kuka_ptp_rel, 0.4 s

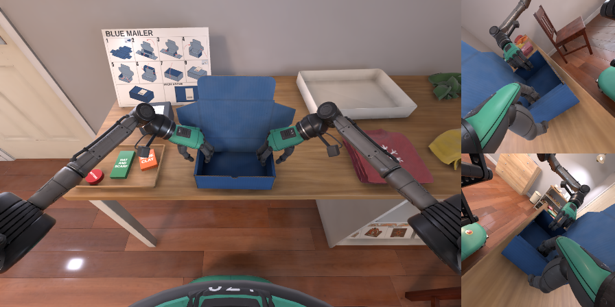R joints 39 32 -39 71 90 -77 -82, 488 -133 51, 1 16 -99, -9 98 16, 36, tips 15 21 124, 24 72 125, 6 72 125, -10 40 65, -21 39 58. L joints 40 31 -43 75 87 -69 -75, 497 105 53, 5 -13 -99, 1 99 -13, 36, tips 15 -21 124, 24 -72 125, 6 -72 125, -10 -39 67, -21 -39 59. Torso joints 316. Base. Head 0 49. Camera 101 0 585, 62 0 -79, 0 -100 0

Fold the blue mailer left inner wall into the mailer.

R: PTP_REL {A1 0.47, A2 0.85, A3 -0.88, A4 2.78, A5 -2.00, A6 0.27, A7 3.94}
R: GRIP(36.3)
R: SET_ring({ring_x -0.1, ring_y -0.3, ring_z 1.3})
L: PTP_REL {A1 1.10, A2 0.32, A3 -0.95, A4 1.42, A5 -1.63, A6 -0.82, A7 2.71}
L: GRIP(36.2)
L: SET_ring({ring_x 0.2, ring_y -0.3, ring_z 1.1})
SET_base({forward 0.0, left 0.3, turn_left -0.02})
